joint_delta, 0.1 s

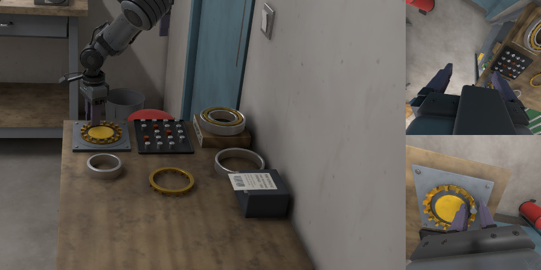R joints 53 39 -120 110 -44 -43 143, 203 -183 891, 0 0 -100, -13 99 0, 28. L joints 22 -10 -36 91 12 -115 26, 462 -30 1123, 0 0 -100, 0 -100 0, 94. Torso joints 664. Base. Camera -242 -1711 1726, 42 77 -48, 90 -43 10

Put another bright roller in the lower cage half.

R506507507518481496514500 L500500500499500500500500 B500500500
